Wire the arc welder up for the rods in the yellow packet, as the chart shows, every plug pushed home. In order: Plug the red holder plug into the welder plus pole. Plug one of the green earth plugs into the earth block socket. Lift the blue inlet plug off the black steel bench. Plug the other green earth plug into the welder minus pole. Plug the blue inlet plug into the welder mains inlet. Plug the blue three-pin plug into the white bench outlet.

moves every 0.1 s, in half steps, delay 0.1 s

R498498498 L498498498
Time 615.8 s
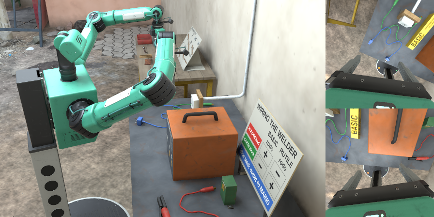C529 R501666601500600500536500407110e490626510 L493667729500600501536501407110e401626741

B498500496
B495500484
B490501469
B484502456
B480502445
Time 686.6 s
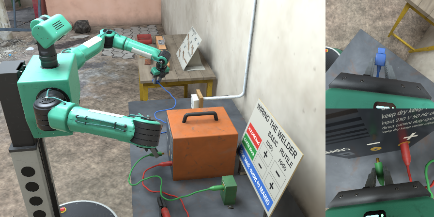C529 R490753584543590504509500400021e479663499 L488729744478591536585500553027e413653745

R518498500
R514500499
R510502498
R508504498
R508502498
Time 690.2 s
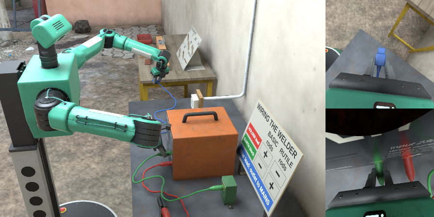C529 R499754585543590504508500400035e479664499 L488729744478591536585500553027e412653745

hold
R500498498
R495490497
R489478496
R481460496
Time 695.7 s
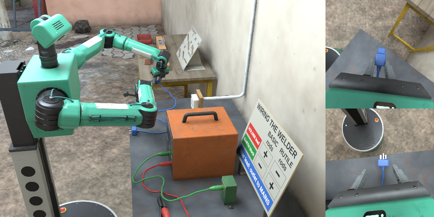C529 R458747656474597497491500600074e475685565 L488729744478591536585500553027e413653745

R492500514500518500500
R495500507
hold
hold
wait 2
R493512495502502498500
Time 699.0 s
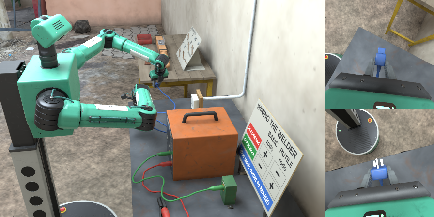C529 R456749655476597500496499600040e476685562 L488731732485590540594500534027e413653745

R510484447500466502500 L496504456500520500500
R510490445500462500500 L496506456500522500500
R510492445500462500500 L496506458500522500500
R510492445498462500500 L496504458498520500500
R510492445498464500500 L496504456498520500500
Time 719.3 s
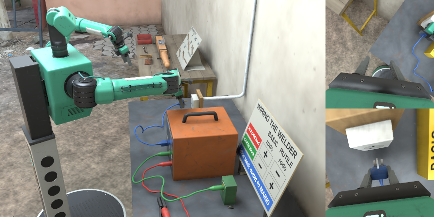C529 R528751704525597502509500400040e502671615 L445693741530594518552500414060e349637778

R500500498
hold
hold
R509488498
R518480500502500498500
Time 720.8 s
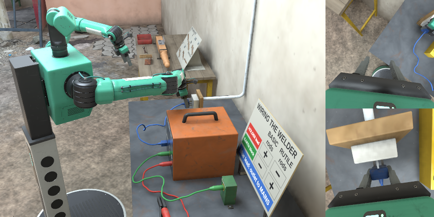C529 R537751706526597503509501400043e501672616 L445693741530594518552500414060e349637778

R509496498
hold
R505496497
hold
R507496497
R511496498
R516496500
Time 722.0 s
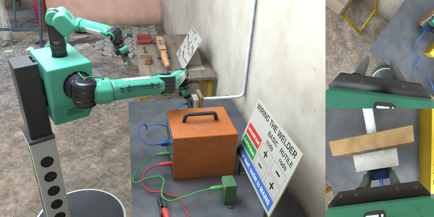C529 R541751706525597502509500400043e500673619 L445693741530594518552500414060e349637778

R527496500502500502500
hold
hold
hold
hold
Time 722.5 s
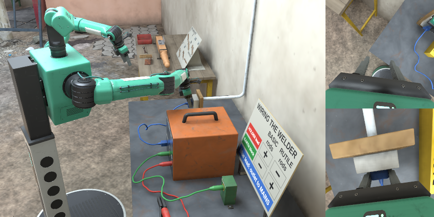C529 R541751706524597502509500400043e499673620 L445693740530594518552500414060e349637778

R511498498502500498500
R495498497503500497500
R493498496
hold
hold
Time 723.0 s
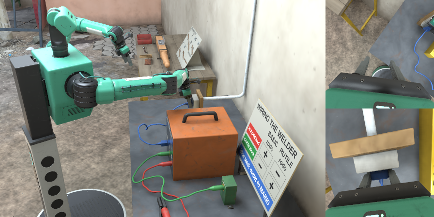C529 R541751706525597503509500400043e501672618 L446693741530594518552500414060e349637779

hold
R497498497
R500498498500500498518
hold
R498498498502500500500
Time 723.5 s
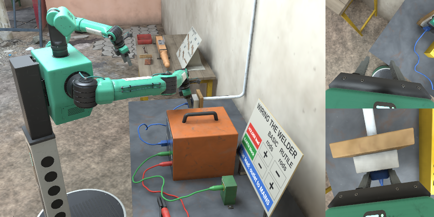C529 R541751706526596502509500400061e500672618 L445693741530594518552500414060e348637778

R498498498
R498496498
R497488497
R495478497
R490462498
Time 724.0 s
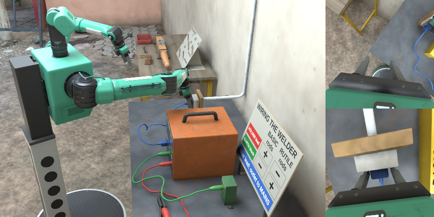C529 R540749706526597503509501400061e501671617 L445693741530594518552500414060e349637778

R484446496
R482430496
R479416495
R470412495
R463414493
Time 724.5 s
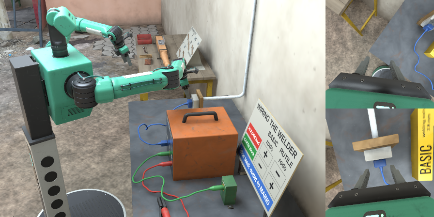C529 R534727705526597503509501400061e504660613 L445693741530594518552500414060e349637778

R453418491
R445424491
R454444494
R468462495
R484482496
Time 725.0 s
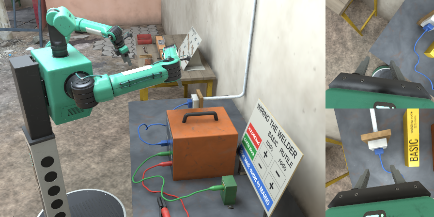C529 R523712704526597503510501400061e504650610 L445693741530594518552500414060e349637778

hold
hold
R499498496
hold
hold
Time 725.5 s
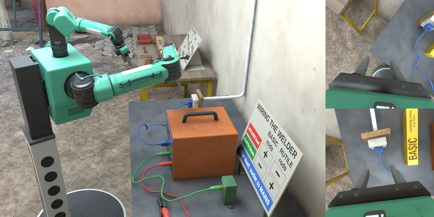C529 R522711704526597503509501400061e504649609 L445693741530594518552500414060e349637778

R498498498
hold
hold
hold
hold
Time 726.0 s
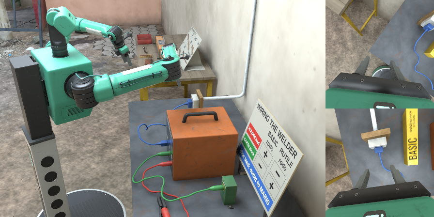C529 R522711704526597503509501400061e504649610 L445693741530594518552500414060e349637778

done
